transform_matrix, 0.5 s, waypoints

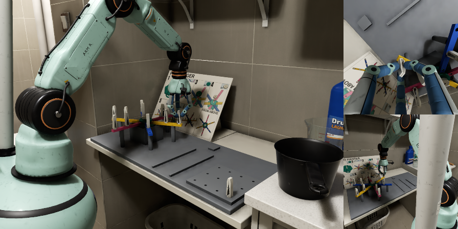R 514 53 144, 0 2 -100, -45 89 2, 13, tips 0 -12 145, 14 8 146, -13 8 146. Base. Camera -288 -783 479, 65 71 -28, 73 -68 -2
matrix: -0.895 -0.446 0.001 0.514 -0.446 0.895 0.019 0.053 -0.009 0.017 -1.000 0.144; gripper: 0.013; thumb: 0.000 -0.012 0.145; index: 0.014 0.008 0.146; middle: -0.013 0.008 0.146
base: 0.000 0.000 0.000

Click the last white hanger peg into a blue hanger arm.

matrix: -0.902 -0.431 0.002 0.508 -0.431 0.902 0.018 0.039 -0.010 0.016 -1.000 0.179; gripper: 0.052; thumb: 0.000 -0.034 0.146; index: 0.029 0.017 0.146; middle: -0.029 0.018 0.146
